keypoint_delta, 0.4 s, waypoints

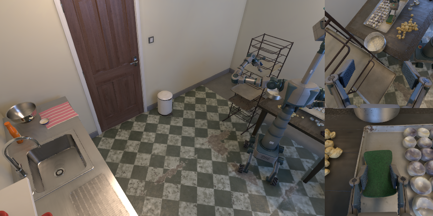R 1653 1498 1769, -53 58 62, 76 0 65, 46. L 1133 1095 1946, 75 66 -4, -31 30 -90, 96. Base. Camera 2256, 0 66 75, 100 0 0

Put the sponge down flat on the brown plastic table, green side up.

R473503532505500504498500498 L499501502501499499501499499 B500500500
